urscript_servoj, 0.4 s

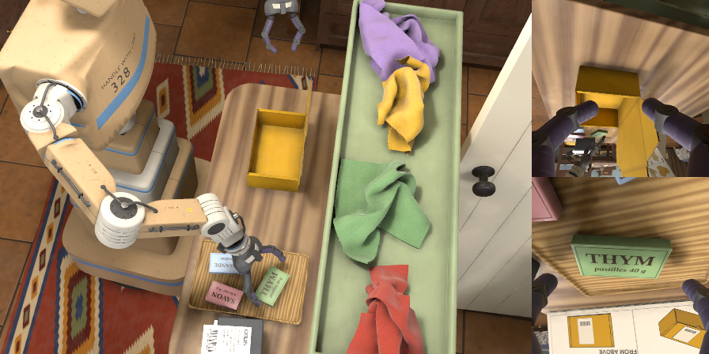R joints 92 41 -114 82 -47 -22 50, 570 -375 52, 52 -12 -84, 22 97 0, 117, tips 0 -67 146, 0 66 147. L joints 102 61 -99 105 -55 16 -16, 443 256 175, 23 -53 -82, 92 40 0, 40, tips 0 28 146, 0 -28 146. Torso joints 466. Base. Camera 696 -937 1646, -12 46 -88, 97 26 1
servoj([1.6087, 0.7211, -1.9849, 1.4231, -0.8150, -0.3920, 0.8811]) # right
rq_move(19) # right
set_thumb([0.000, -0.067, 0.146]) # right
set_index([0.000, 0.066, 0.147]) # right
servoj([1.7780, 1.0646, -1.7214, 1.8413, -0.9597, 0.2840, -0.2779]) # left
rq_move(175) # left
set_thumb([0.000, 0.028, 0.146]) # left
set_index([0.000, -0.028, 0.146]) # left
set_torso([0.466])
set_base([0.000, 0.000, 0.0000])

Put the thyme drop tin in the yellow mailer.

servoj([1.5260, 0.6935, -1.9960, 1.3421, -0.7157, -0.3984, 0.8304]) # right
servoj([1.7780, 1.0657, -1.7213, 1.8425, -0.9595, 0.2844, -0.2780]) # left
set_base([0.000, 0.000, 0.0002])
